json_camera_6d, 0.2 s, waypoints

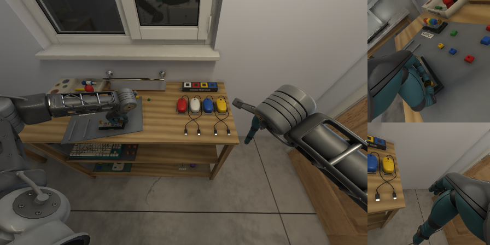R 244 24 472, 0 61 80, 65 -60 46, 96, tips 15 -12 123, 21 106 124, 4 106 125, -13 107 122. L -342 0 751, 0 61 80, 99 10 -8, 5, tips 18 -32 107, 18 -59 109, 7 -45 63, -10 -42 56. Camera 625, 0 -61 -80
{"right": {"position": [0.244, 0.024, 0.472], "rotation": [-0.756, -0.521, 0.397, 0.655, -0.601, 0.459], "gripper": 0.096, "thumb": [0.015, -0.012, 0.123], "index": [0.021, 0.106, 0.124], "middle": [0.004, 0.106, 0.125], "ring": [-0.013, 0.107, 0.122]}, "left": {"position": [-0.342, 0.000, 0.751], "rotation": [0.123, -0.790, 0.600, 0.992, 0.096, -0.077], "gripper": 0.005, "thumb": [0.018, -0.032, 0.107], "index": [0.018, -0.059, 0.109], "middle": [0.007, -0.045, 0.063], "ring": [-0.010, -0.042, 0.056]}}

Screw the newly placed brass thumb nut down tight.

{"right": {"position": [0.244, 0.024, 0.472], "rotation": [-0.756, -0.521, 0.397, 0.655, -0.601, 0.459], "gripper": 0.096, "thumb": [0.015, -0.012, 0.123], "index": [0.021, 0.106, 0.124], "middle": [0.004, 0.106, 0.125], "ring": [-0.013, 0.107, 0.122]}, "left": {"position": [-0.343, 0.001, 0.751], "rotation": [0.226, -0.776, 0.589, 0.974, 0.178, -0.139], "gripper": 0.000, "thumb": [0.020, -0.050, 0.096], "index": [0.023, -0.038, 0.094], "middle": [0.007, -0.045, 0.063], "ring": [-0.010, -0.043, 0.056]}}
